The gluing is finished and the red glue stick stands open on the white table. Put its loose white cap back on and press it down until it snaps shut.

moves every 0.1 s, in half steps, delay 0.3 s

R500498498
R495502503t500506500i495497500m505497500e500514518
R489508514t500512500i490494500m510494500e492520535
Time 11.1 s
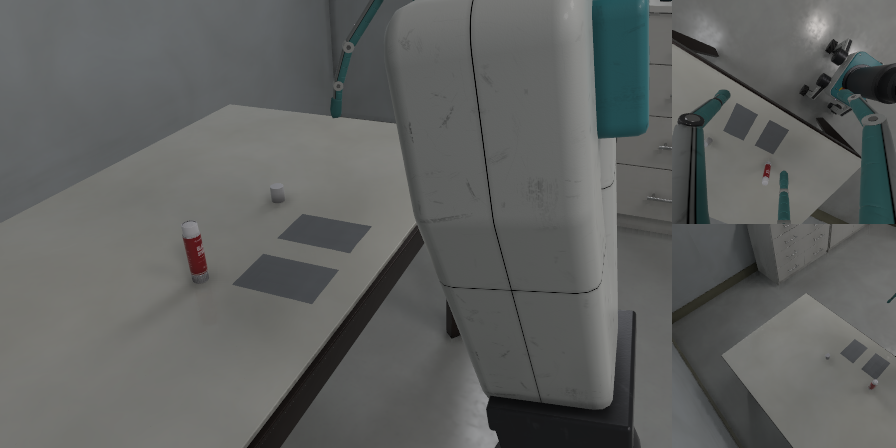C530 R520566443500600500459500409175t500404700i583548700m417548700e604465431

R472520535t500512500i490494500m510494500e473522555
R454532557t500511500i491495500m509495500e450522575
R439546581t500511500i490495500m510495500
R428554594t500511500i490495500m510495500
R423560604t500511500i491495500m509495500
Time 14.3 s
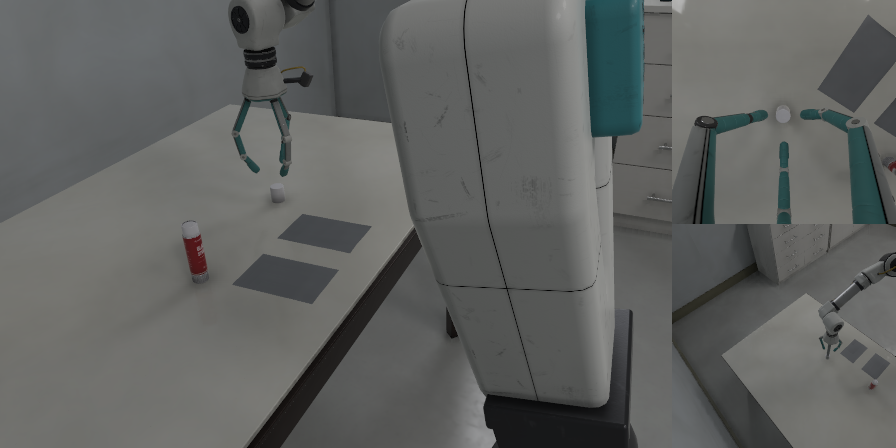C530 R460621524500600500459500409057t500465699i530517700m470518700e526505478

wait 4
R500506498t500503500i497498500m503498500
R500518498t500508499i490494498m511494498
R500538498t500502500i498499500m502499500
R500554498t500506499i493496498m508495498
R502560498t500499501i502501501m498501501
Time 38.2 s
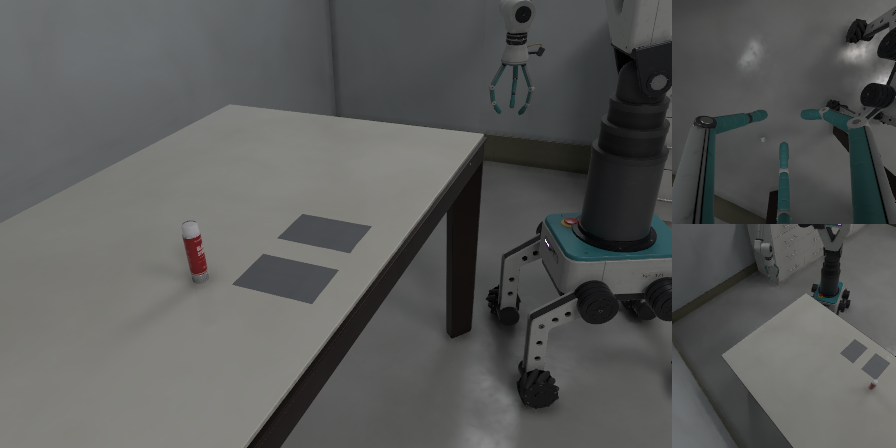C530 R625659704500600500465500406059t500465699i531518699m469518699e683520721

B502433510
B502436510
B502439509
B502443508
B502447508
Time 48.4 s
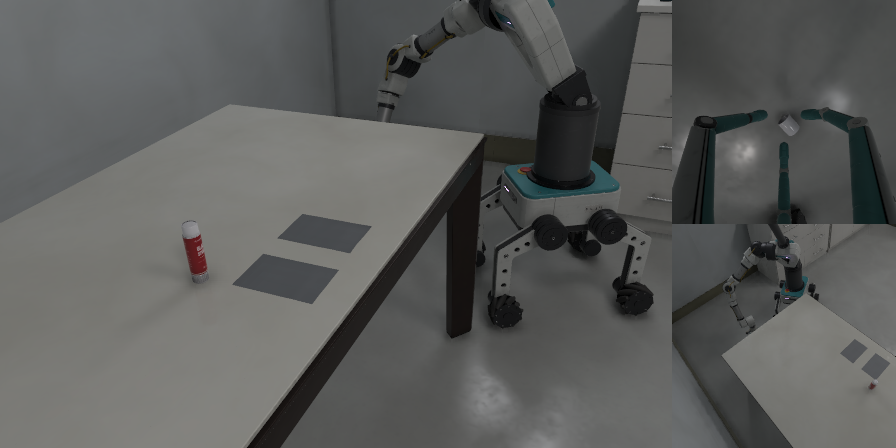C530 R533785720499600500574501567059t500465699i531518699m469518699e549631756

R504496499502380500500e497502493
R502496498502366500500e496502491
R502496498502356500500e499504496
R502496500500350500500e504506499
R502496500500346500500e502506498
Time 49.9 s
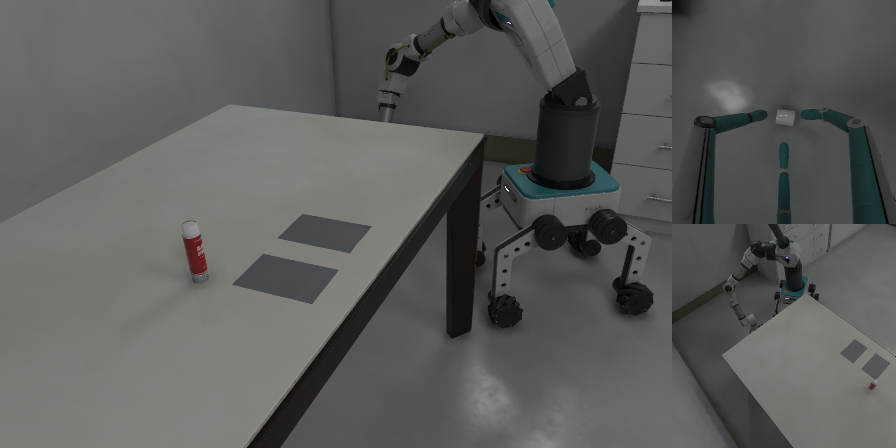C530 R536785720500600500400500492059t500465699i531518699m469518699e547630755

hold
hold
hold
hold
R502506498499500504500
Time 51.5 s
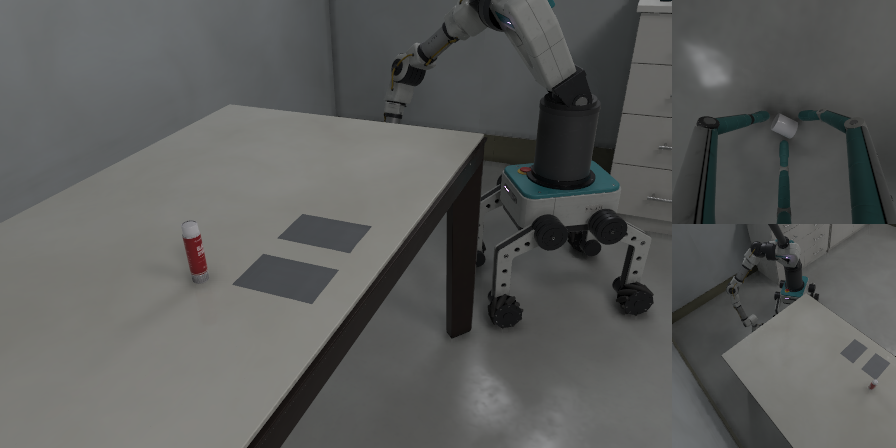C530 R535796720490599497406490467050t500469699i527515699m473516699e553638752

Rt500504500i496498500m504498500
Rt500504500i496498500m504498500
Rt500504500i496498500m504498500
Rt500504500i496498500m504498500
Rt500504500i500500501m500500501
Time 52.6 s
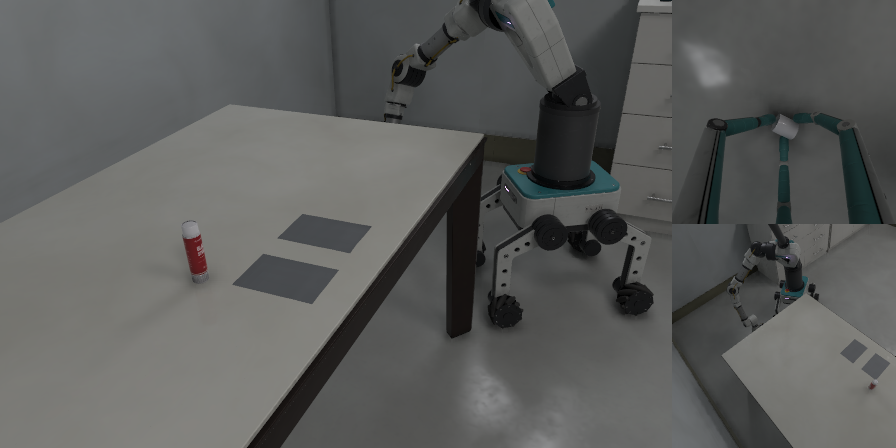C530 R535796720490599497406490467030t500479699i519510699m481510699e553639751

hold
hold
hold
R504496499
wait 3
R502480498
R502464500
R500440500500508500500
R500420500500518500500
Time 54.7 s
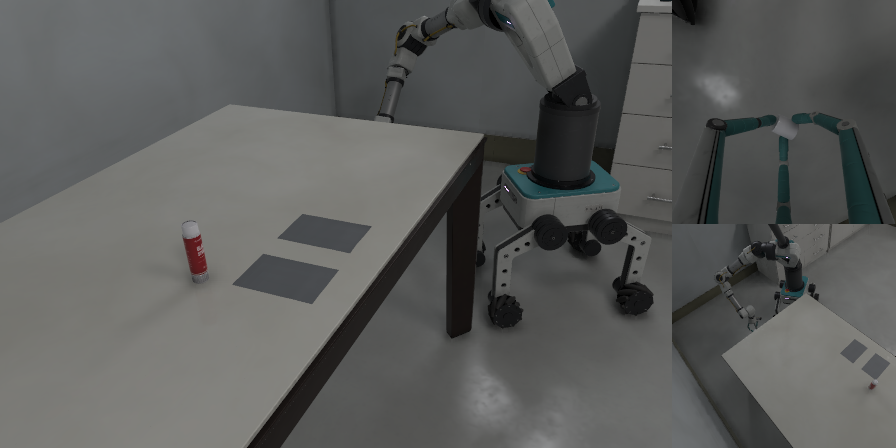C530 R533754720490599501401490511028t500480698i518510699m481510699e560615777

R481356494500548498500
R479358493500548498500
R475358492500548498500i488496497m512496497
R475358492500548498500
R473358492499550496500e507452516
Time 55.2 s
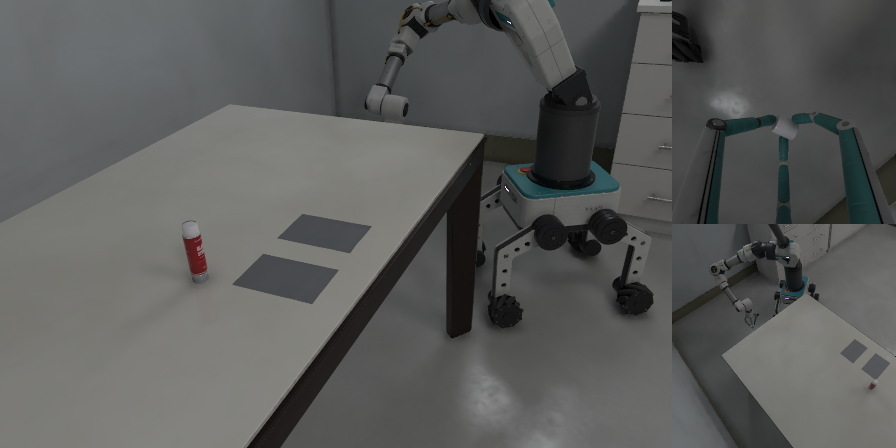C530 R529727720491599504410490541028t500480698i518510699m481510699e564603784

R473358492497550493500e503452513
R473358492495550493500
R473358492494550490500
R473358492494550490500
R473358494492550488500
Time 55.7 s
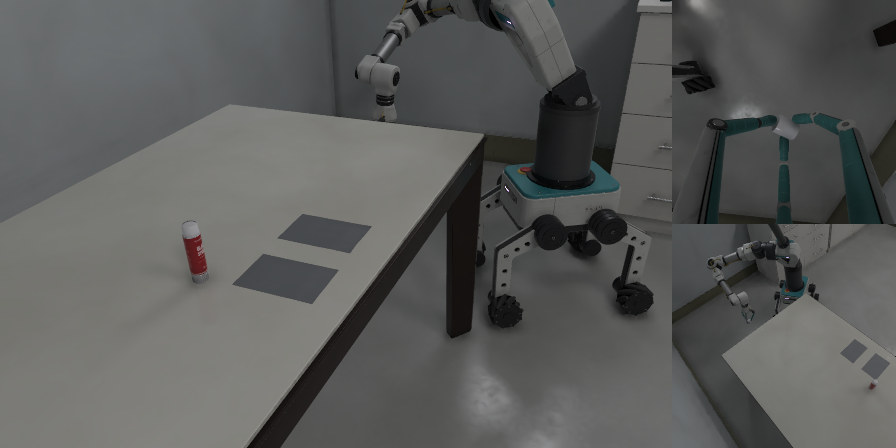C530 R524700718495600505428493569028t500481698i518511699m482511699e567593788

R473358494490550490500
R472358496486550489500
R472358496484552488500e510464508
R472358496482552488500
R472358496482550488500
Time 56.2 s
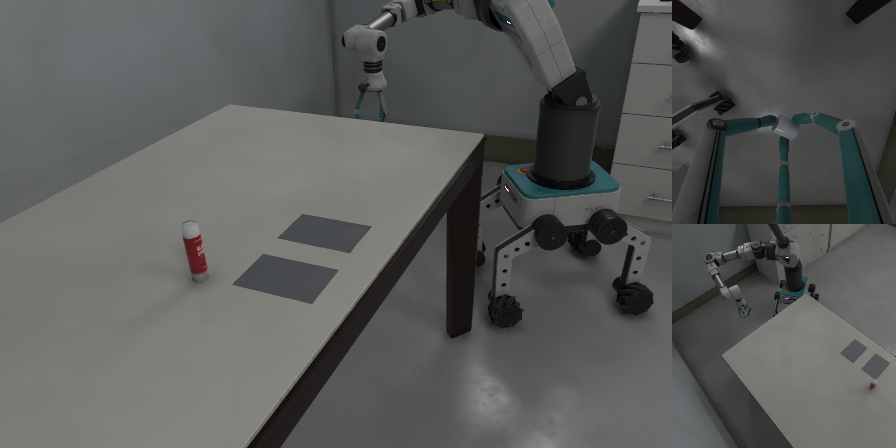C530 R519673717502600500454501589028t500481698i518511699m482511699e568587790

R474358496480550489500
R474358496479550491500t500505499i487495496m513495496
R474358496477550493500
R475360492477548493500
R474360488475548494500
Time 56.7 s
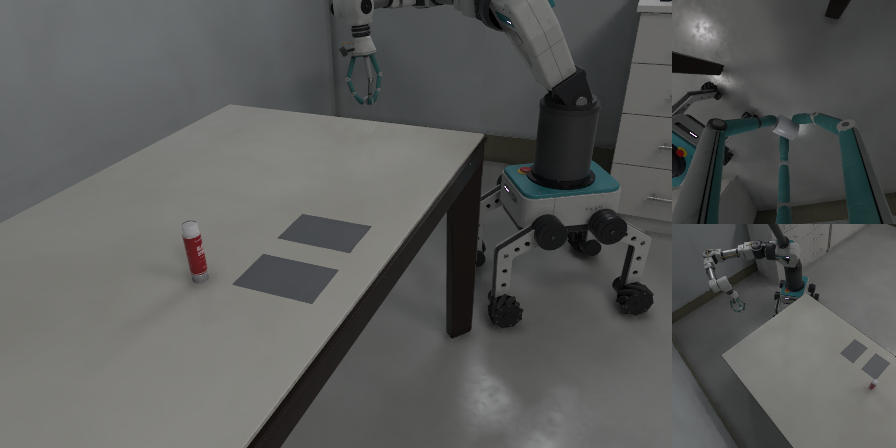C530 R514647716507599485487515598028t500481698i518511699m482511699e570580791

R474364480472546496500e502478500
R472366471472546498500e500476500
R470370458472546498500
R469376446471546500500
R468384433469546501500
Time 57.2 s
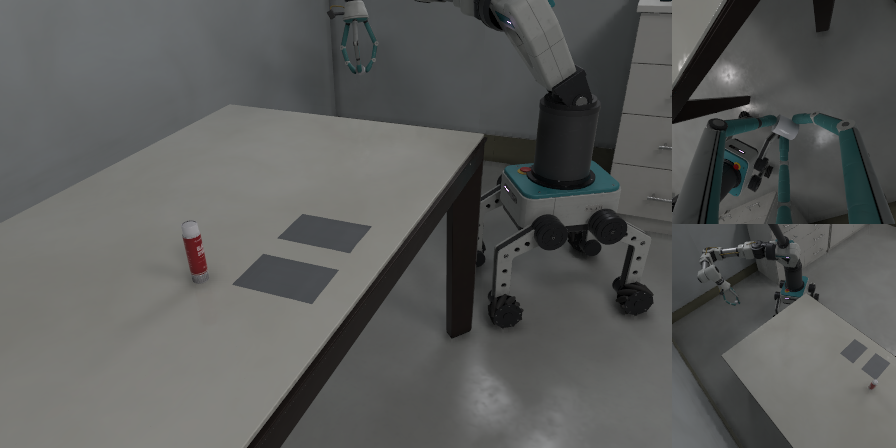C530 R508620712503594467518532593028t500481698i518511699m482511699e572576792

R466394423469544503500
R465406410468542507500
R465416400468538507500
R465430390465536509500e474490486
R465442381465534511500
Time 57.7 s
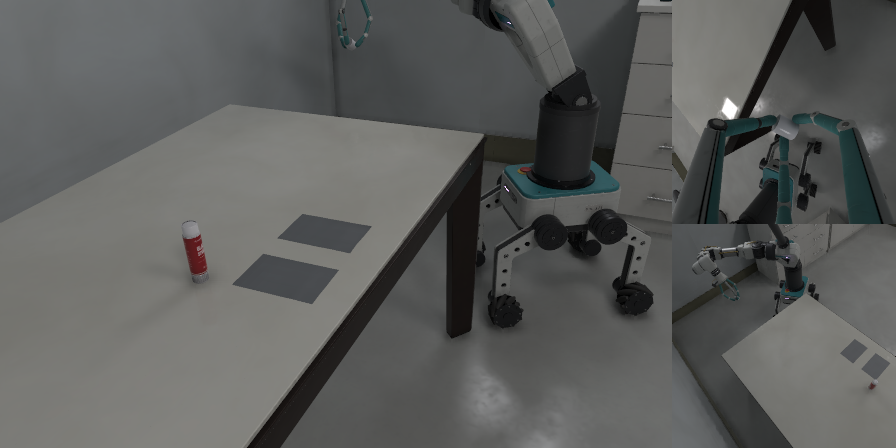C530 R501598699489586451544549576028t500481698i518511699m482511699e568573790

R466454376464532512500
R467464372464530514500
R468476370464528514500
R468482368464526516500
R471486366465524519500
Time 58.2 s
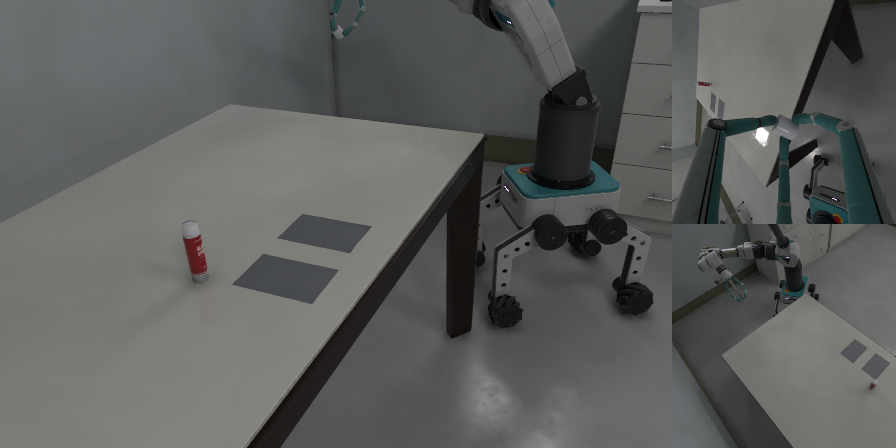C530 R492587676471573437554566552028t500481698i518511699m482511699e561571786

R471488364465520519500e447506463
R471492364465518521500e442504456
R469492364463516520500
R470492362462512522500
R469494364463510520500i486496496
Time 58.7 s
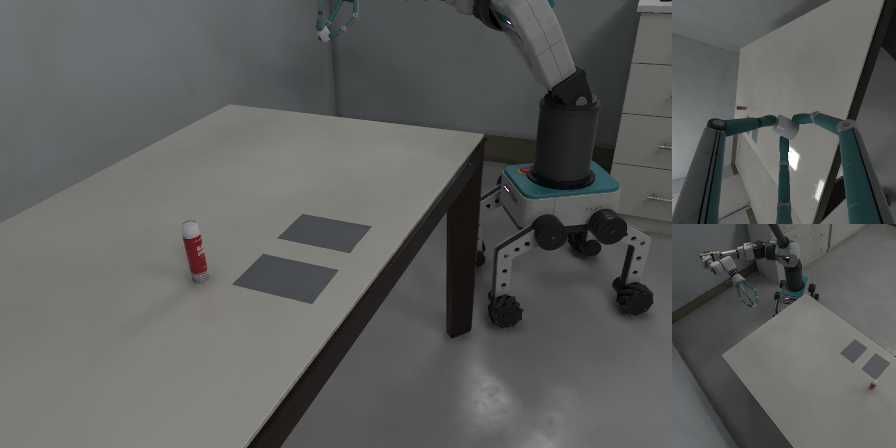C530 R484583650453553429552581526028t500481698i518511699m482511699e551571779

R471494373465508521500
R475494384467506519500e434546428
R479494401471506518500e445552434
R482496418474506515500e454558440
R486496435478506514500e466560449
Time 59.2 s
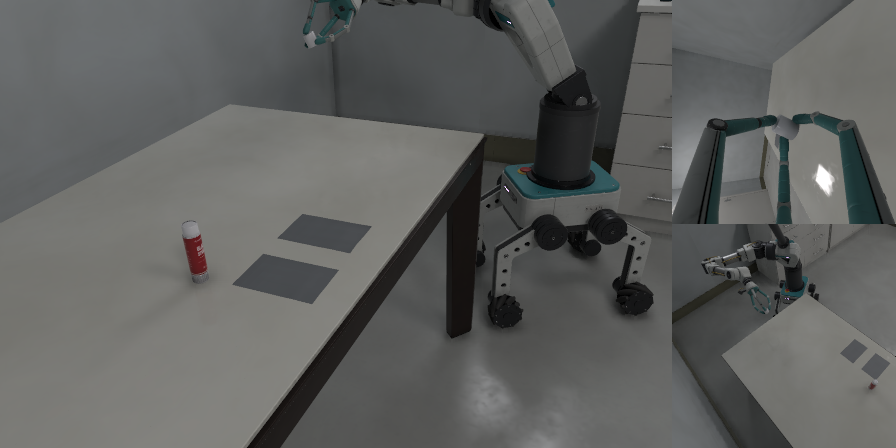C530 R477581625443529423542591503028t500481698i518511699m481511699e536576766

R491496451481504510500e476556462
R495496468e487542477
R500496484493502505500e494526488
Re500514498
hold
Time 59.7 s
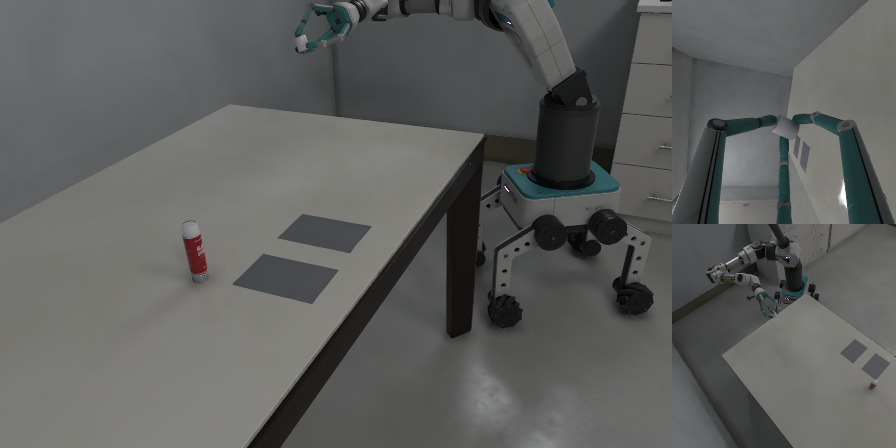C530 R473580613439513422534593489028t500481698i518511699m481511699e529585756

hold
hold
hold
hold
B498503499
B491509495
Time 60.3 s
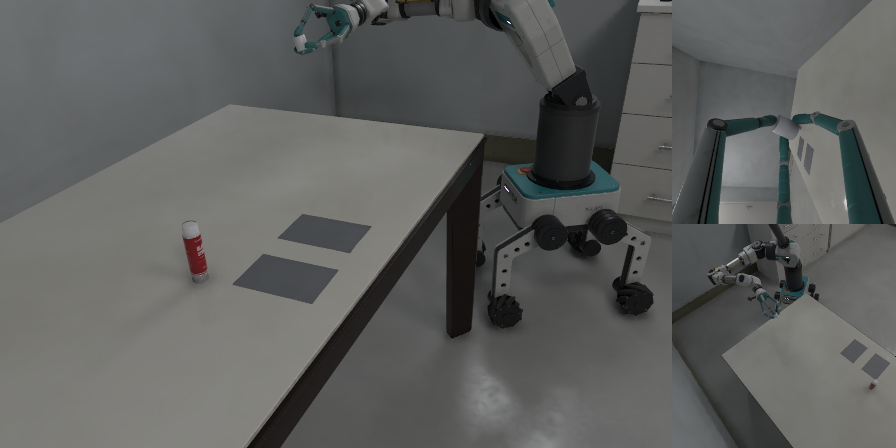C530 R473580612439511422533593487028t500481698i518511699m481511699e529587756

B482519489
B473529483
B466538479
B460544475
B457547473
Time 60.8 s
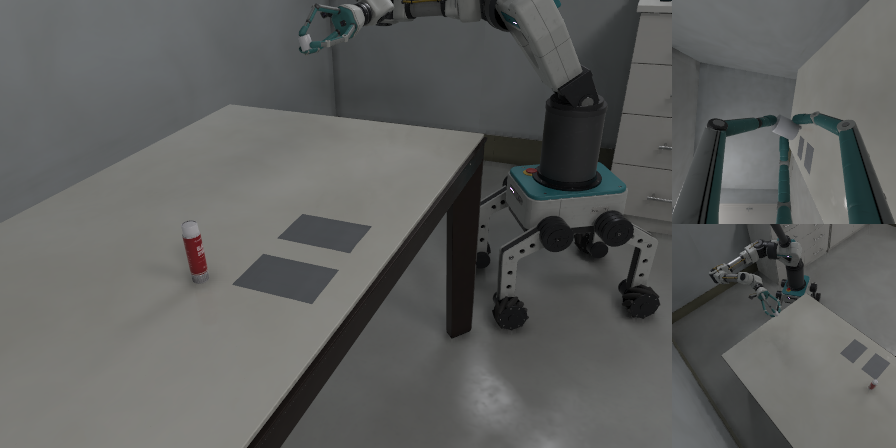C530 R479579612436511424533593486028t500481698i518511699m481511699e538586752

B456547472
B457546473
B460542475
Rt500504499i486494496m514496496 B466537479
B473529483
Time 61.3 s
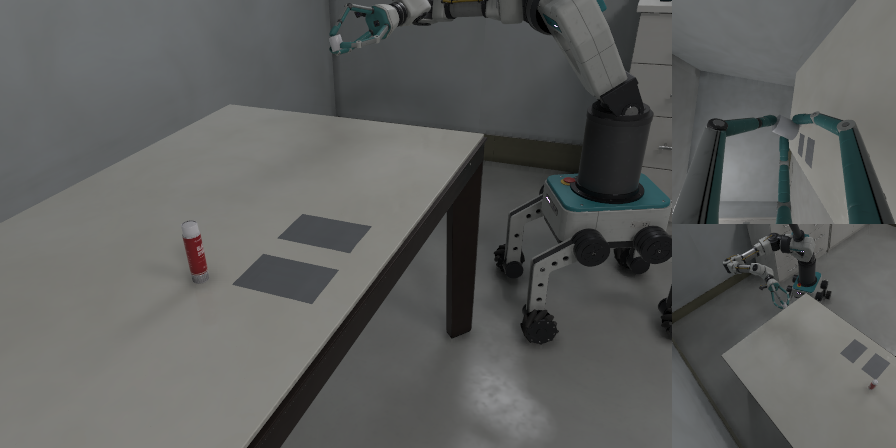C530 R498580605429511430531593483028t500481698i518511699m481511699e571586741

B482520489
B491509495
B499505498
B503508499
B506517499
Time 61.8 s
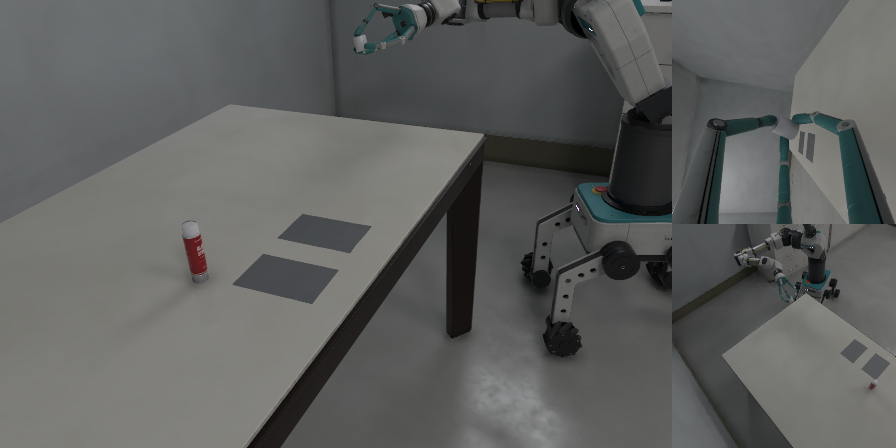C530 R509580601426511434530594482028t500481698i518511699m482511699e590587733

B509526498
B512534497
B514541496
B515546496
B517551496
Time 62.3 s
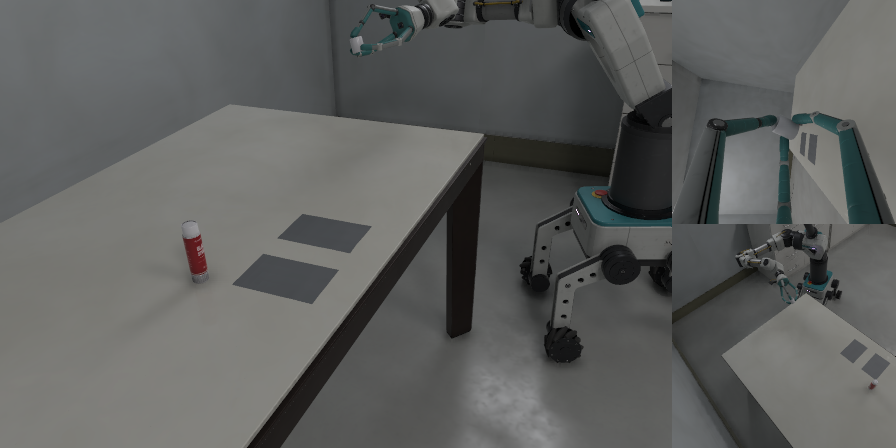C530 R505580594425511434530593481028t500481698i518511699m482511699e585586724

B519556495
B521561494
B522565494
B523568494
B524570494
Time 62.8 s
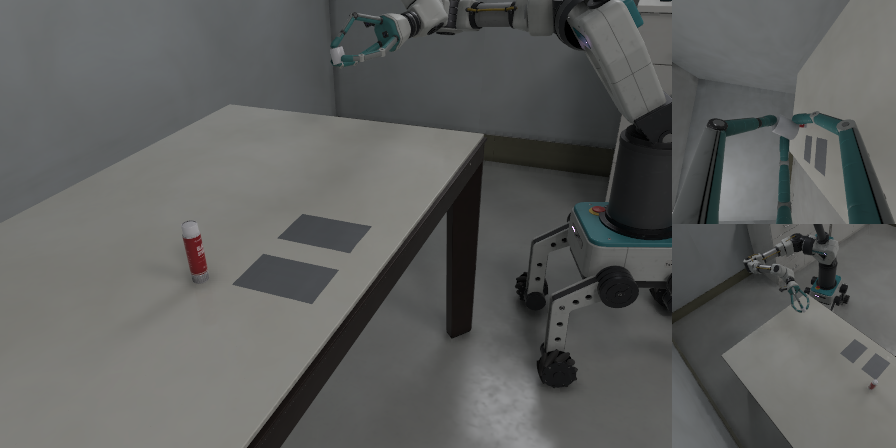C530 R492580570424511436530593481028t500481698i518511699m482511699e575586699

B525570494
B524570494
Ri486496496m513495496 B524569494
B523568494
B522565494
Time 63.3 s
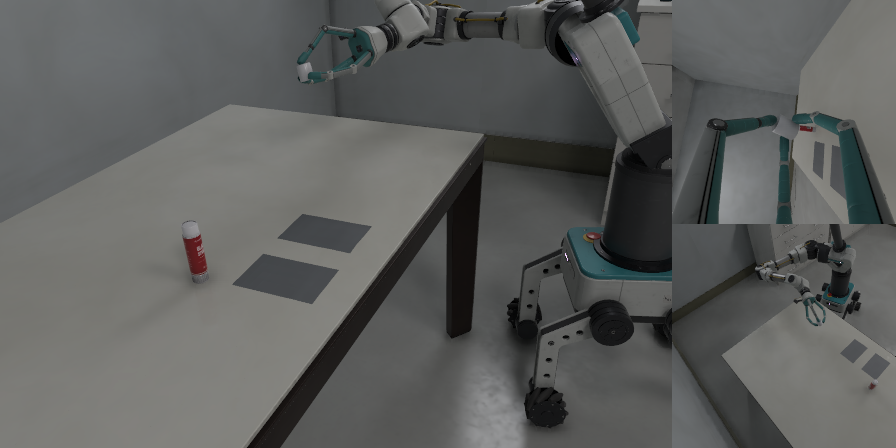C530 R475580540423511437530593480028t500481698i518511699m482511699e561586668

B520561495
B519556495
B518551496
B516546496
B513539497
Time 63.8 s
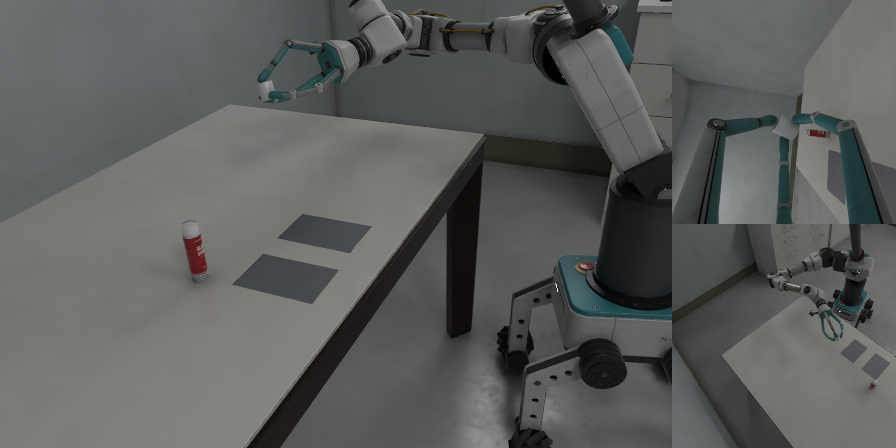C530 R460580513422511439529593480028t500481698i518511699m482511699e549586639

B510532497
B508524498
B506517498
B503509499
hold
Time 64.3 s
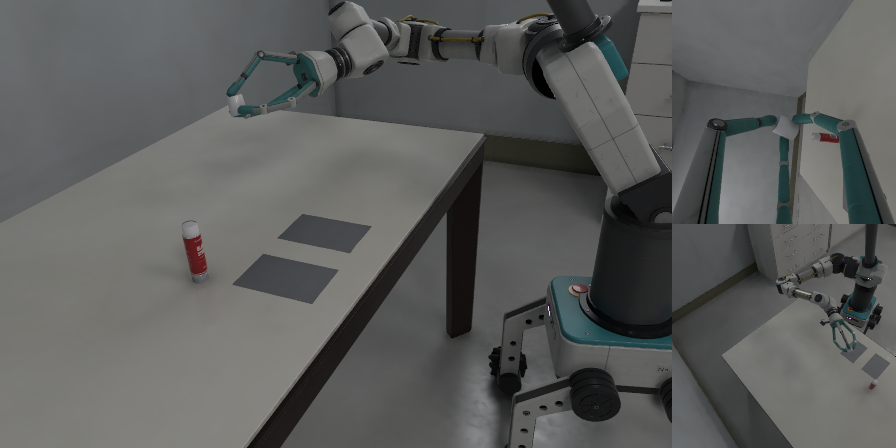C530 R450580497421511440529593479028t500481698i518511699m482511699e541587623

hold
hold
hold
hold
hold
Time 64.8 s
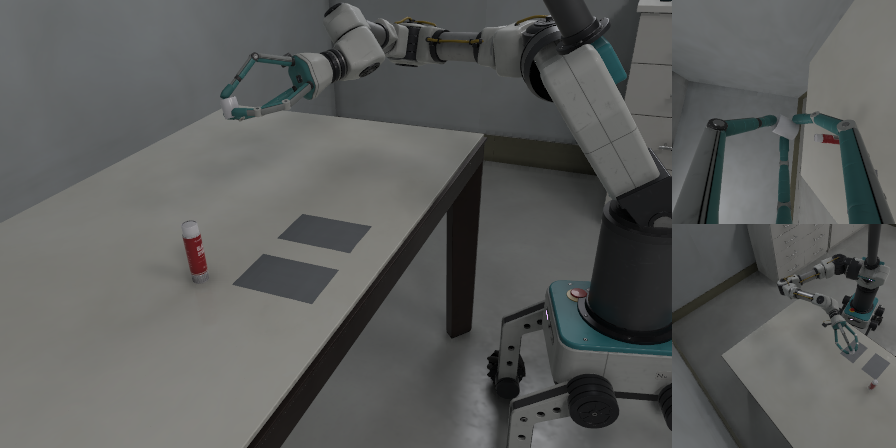C530 R449580496421511440529593479028t500481698i518511699m482511699e540587621

hold
hold
R501498496
R495502487500494500500
R487508475500486500500
R476518452500474500500
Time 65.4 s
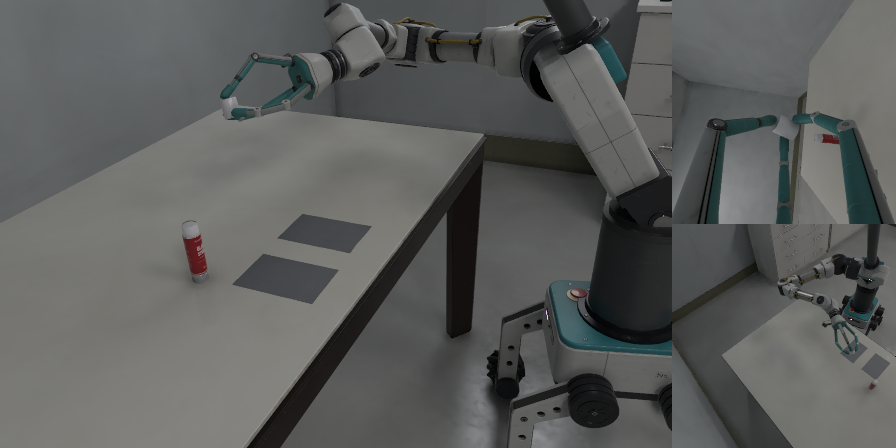C530 R449580496421511440529593479028t500481698i518511699m482511699e540587620

R467526435502464500500e472446477
R466524433500462500500e469424473
R469520438500466502500e469386466
R471514448498472502500e472342453
R471512457498476502500e473300430
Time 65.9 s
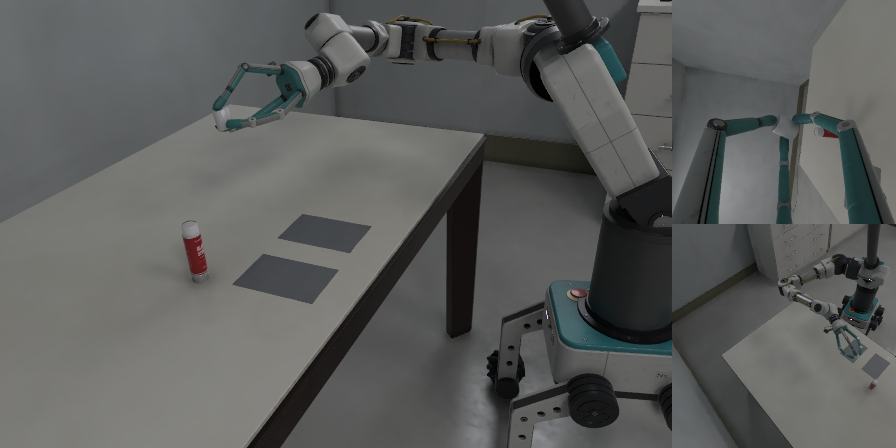C530 R446584486432512428533593485028t500481698i518511699m482511699e536581617

R463516453500474502500e467282390
R455522445500466502500e455312353
R450528429502458502500e444368332
R451538419504450501500i486495495m514496496
R457550419504454499500
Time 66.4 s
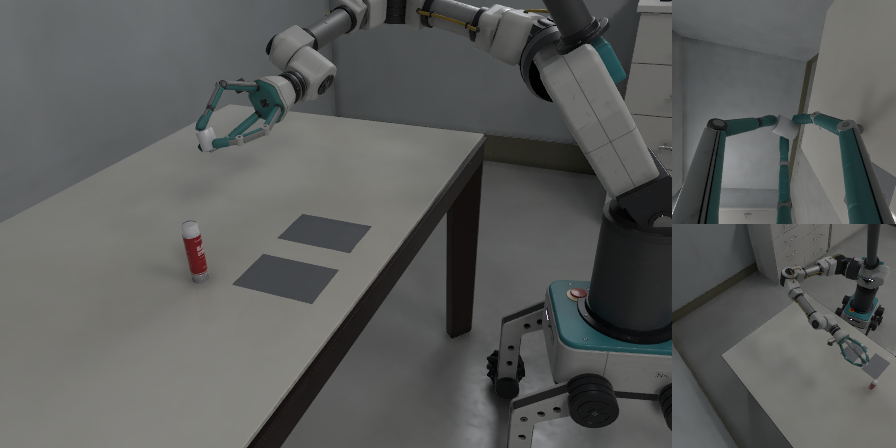C530 R440587475447509416534594489028t500481698i518511699m482511699e529549603

R462558422504462499500
R471560436504474499500
R480560450
R487550466
R495538478
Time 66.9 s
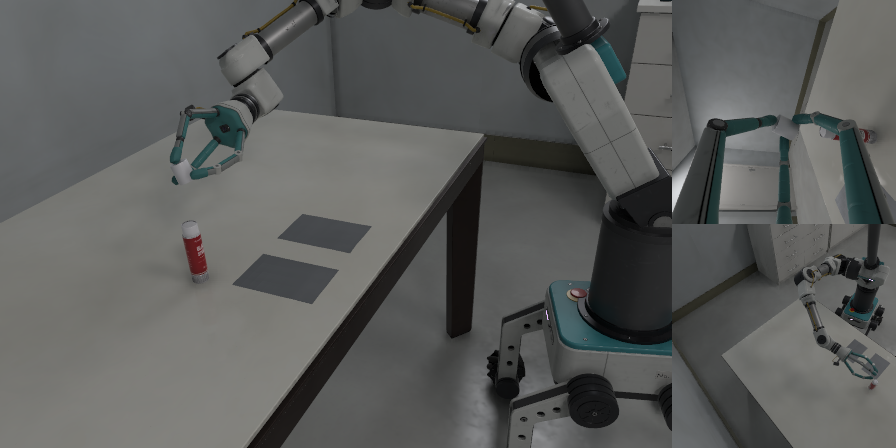C530 R432596460472511405535594500028t500481698i518511699m482511699e517543575

R499524487
hold
hold
hold
hold
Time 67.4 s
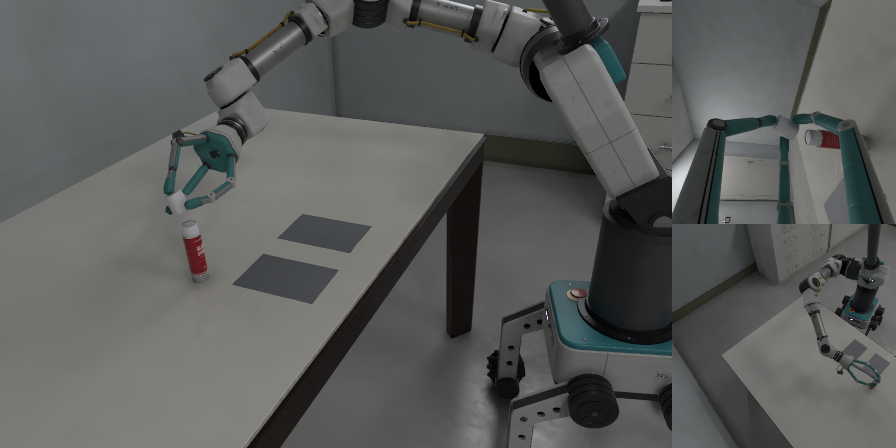C530 R430604456475512404535594502028t500481698i518511699m482511699e514549569

hold
hold
hold
R500500498
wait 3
R502498498
hold
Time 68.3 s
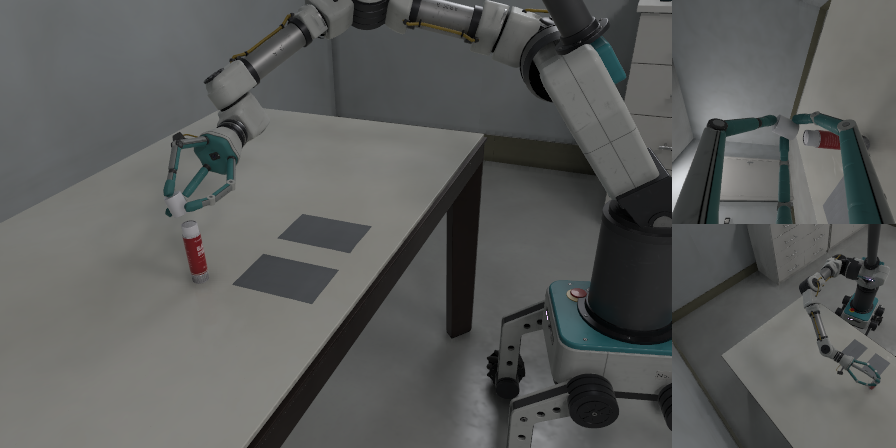C530 R430604456474512404535594502028t500481698i518511699m482511699e513550569

hold
R502500498498500502500
R504502499
R506508501497502503500
R506510501
R504512501
R502512498i487496496
R502514498
R502512498
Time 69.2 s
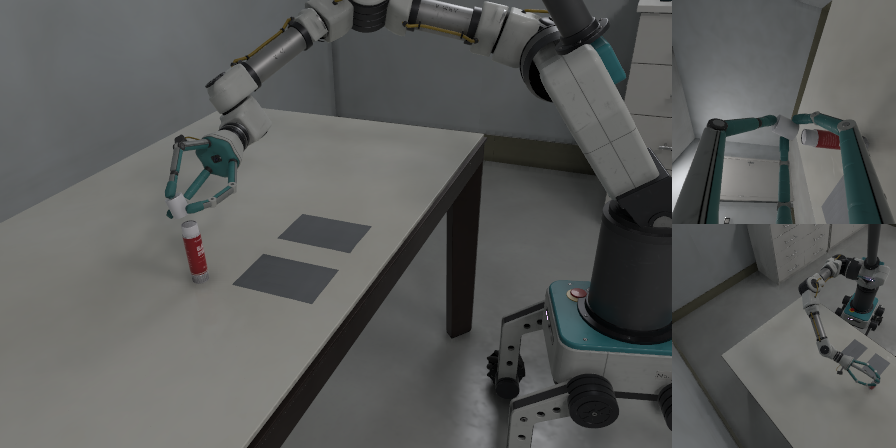C530 R431606456474510404534594500028t500481698i518511699m482511699e513552571

R505512497i486496496
R507506497
R511504496502500502500
R513500497503500505500
R513500495504500511500i487496496
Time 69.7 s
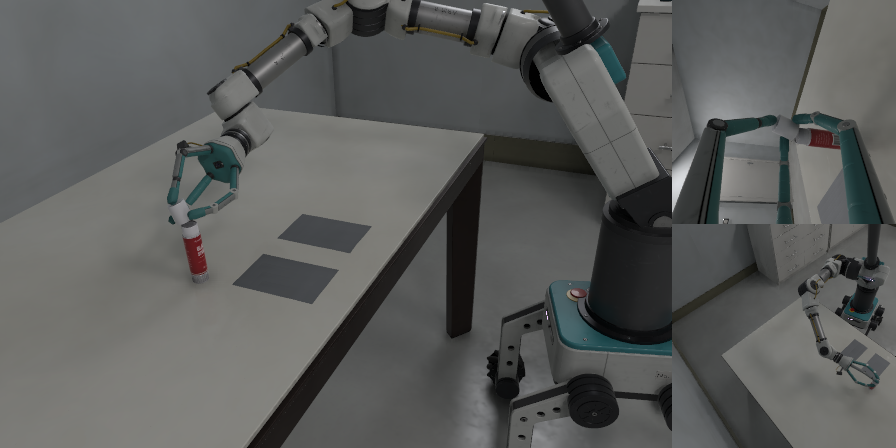C530 R431608456473510404534594500028t500481698i518511699m482511699e513554571

R513498495506500520500
R512500494508500530500
R511500496508500537500i486496496
R511502496510500539500
R511504496510500539500
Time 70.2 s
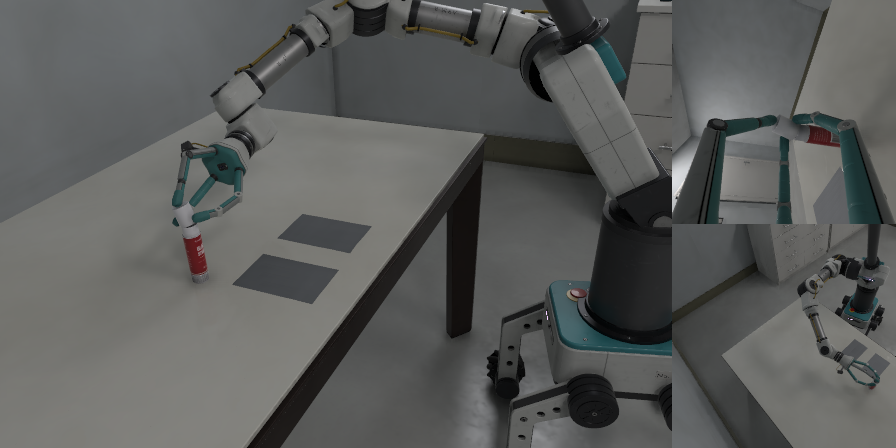C530 R433609455473510404528596502028t500481698i518511699m482511699e513554573

R507506497509500533500i487496496
R504506499505500522500
R500508498
R500510498i486496496m514495495
R500512500
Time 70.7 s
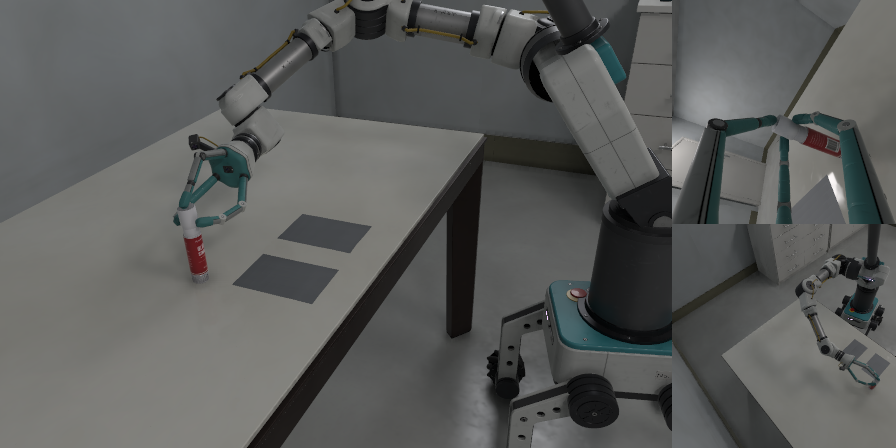C530 R434610455470509405504600508028t500481698i518511699m482511699e513557576

R500508498
Ri487496496m514496496
hold
hold
Ri485495495m515494495
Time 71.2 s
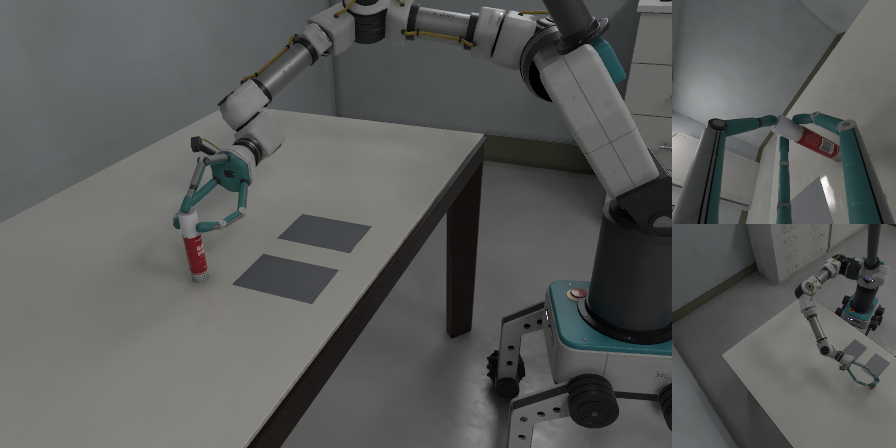C530 R434612455470509405501600509028t500481698i518511699m482511699e513559576

R502500498t500516495i472488489m528488489
R502504498t500529488i457480479m543479479
R502508498t500532486i453477475m547477474
R502510498m547476474
R502516500t500525490i452480475m548482475
R500520500t500523491i451480474m549487476
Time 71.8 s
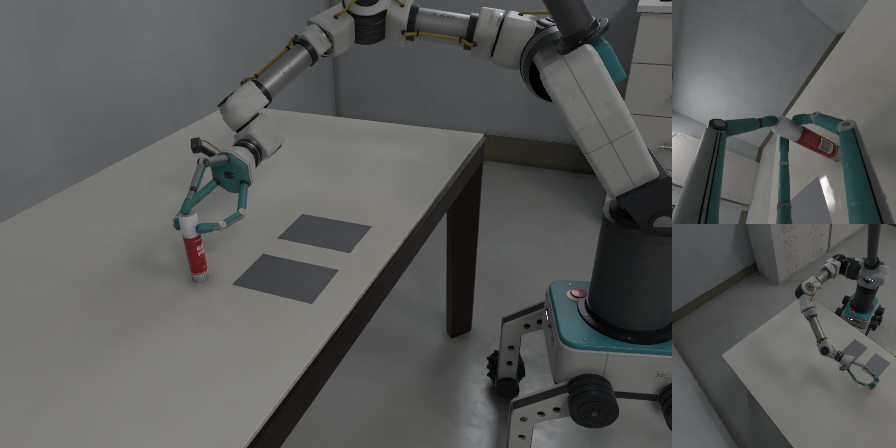C530 R434612455470509405501600509024t500485697i517511698m482510698e513559576

R500524500
R502524500
R502528500
R502530500t500524491i450482473m550489475
hold
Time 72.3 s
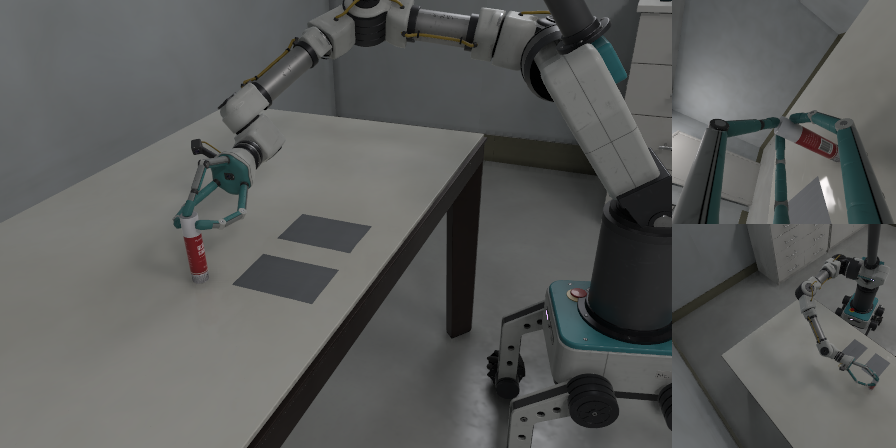C530 R434613455470508405500600508020t500486696i517506698m483503697e513561576

R500500498500500500500t500531487i456481477m543484478
R500498500502500500500
hold
hold
hold
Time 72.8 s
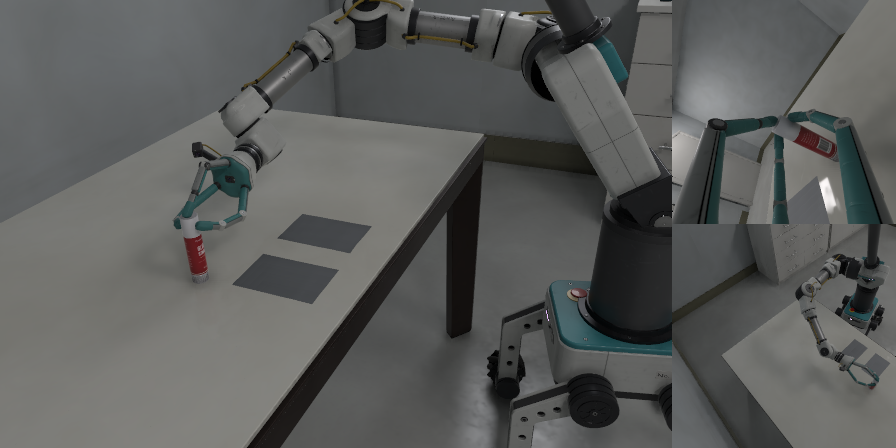C530 R434613455470507405500600507021t500484697i517503698m483500697e512562576

hold
R502502500504502499500t500522492i466484484m534487485
R502500500t500507498i488494496m512495496
Rt500499500i501500500m499500500
Rt500499500i501501500m499501500
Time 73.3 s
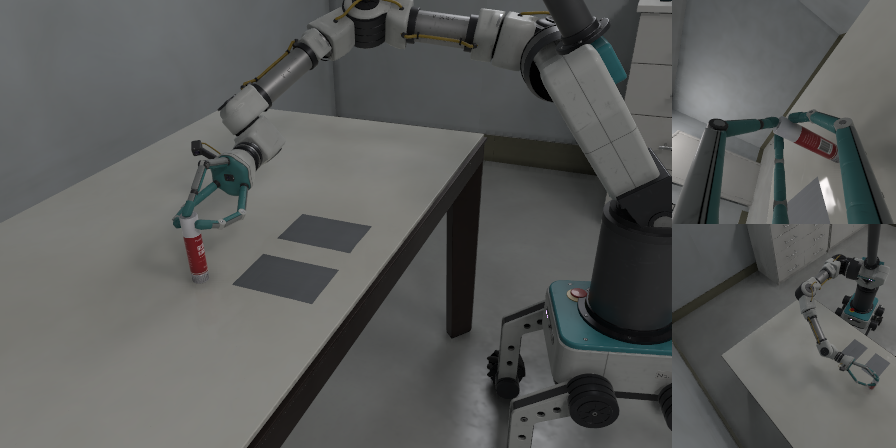C530 R434613455470507405500600508020t500486696i517504698m483501697e513561576

R502500500500500500500t500499500i501501500m499501500
Rt500499500i501501500m499501500
Rt500494500i505504500m495505500
Rt500484502i510510501m490512501
Rt500481503i511511501m489514502
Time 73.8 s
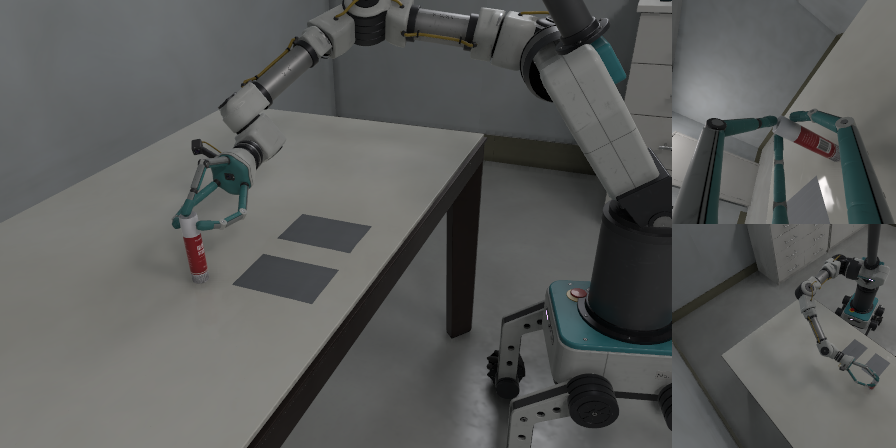C530 R434613455470509405500600509027t500482697i520505698m479502698e513560576

Rt500488502
R505498503i504504500m497506501
R508498512
R512496529
R515494544i500501500
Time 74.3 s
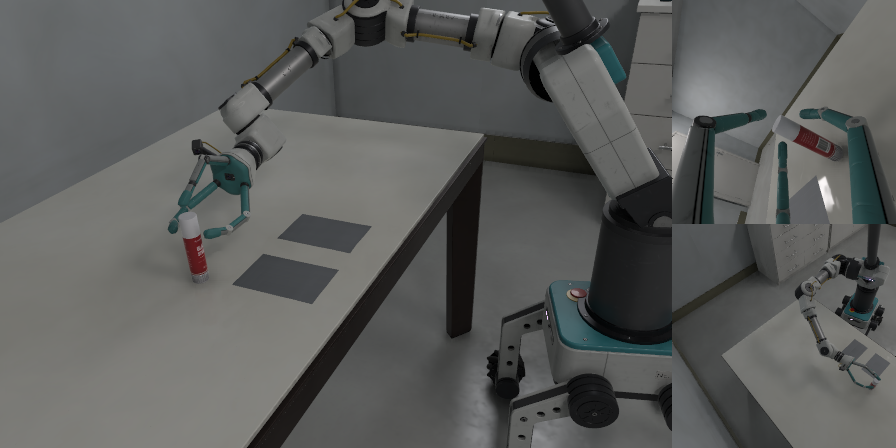C530 R434613455470509405500600509059t500463699i531517699m468517700e513560577

R519482562
R523468569
R519444560
R516424540
R508416518
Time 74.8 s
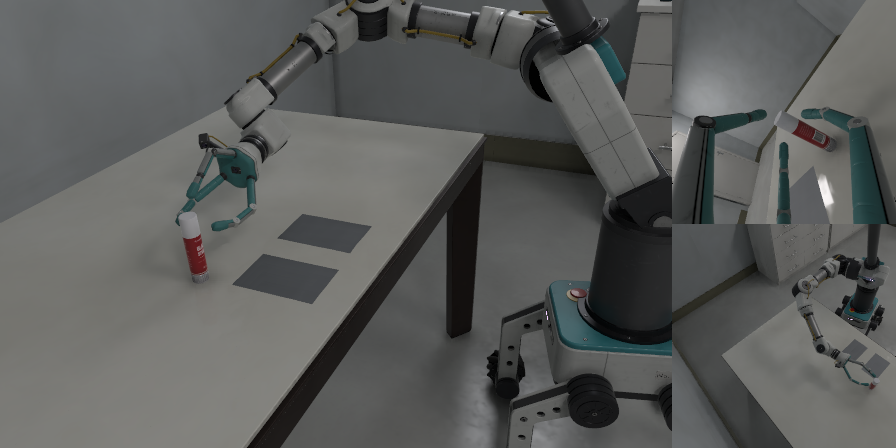C530 R436611464469509405500600509060t500463699i532518699m468518700e516557584

R505422505
R502440498
R500458498
hold
R502486498
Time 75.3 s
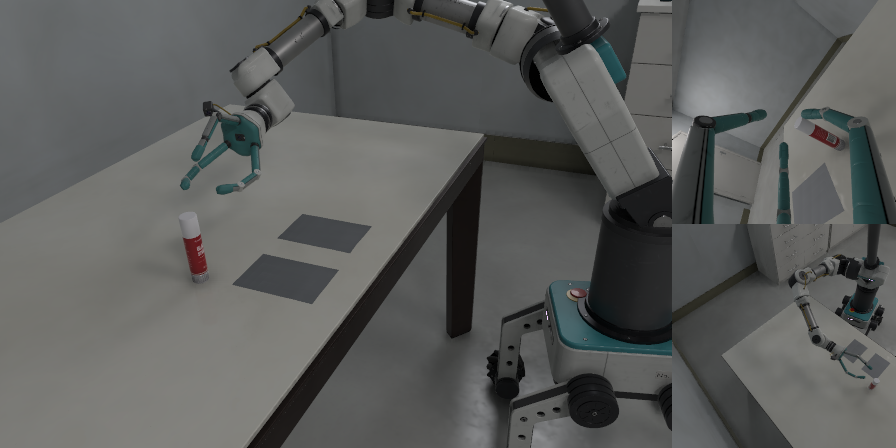C530 R438598469470509405500600509060t500463699i532518699m468518700e521547588

hold
hold
hold
hold
hold
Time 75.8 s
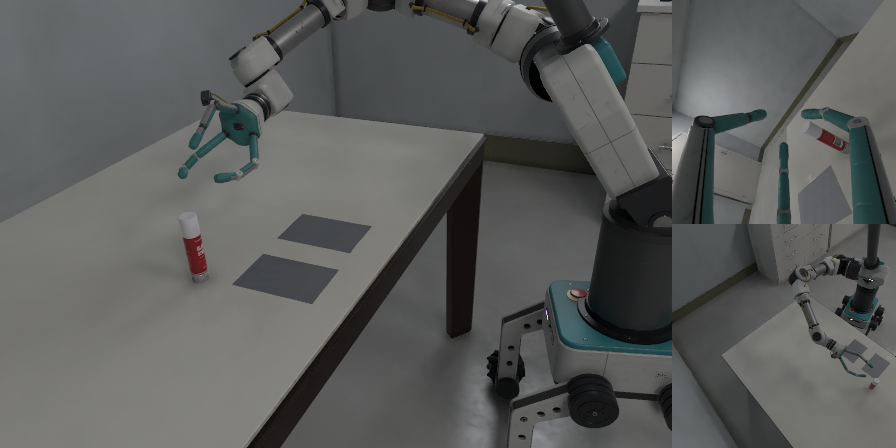C530 R438595469470509405500600509060t500463699i532518699m468518700e522544588

hold
hold
hold
hold
hold
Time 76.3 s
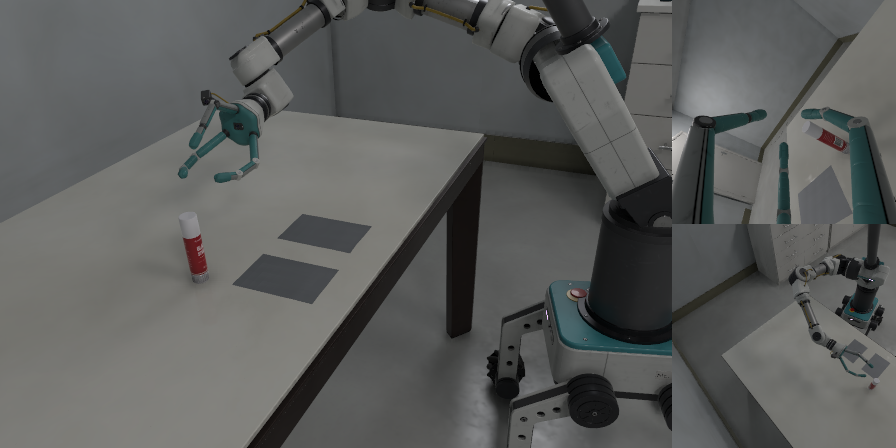C530 R438595469470509405500600509060t500463699i532518699m468518700e522544588

hold
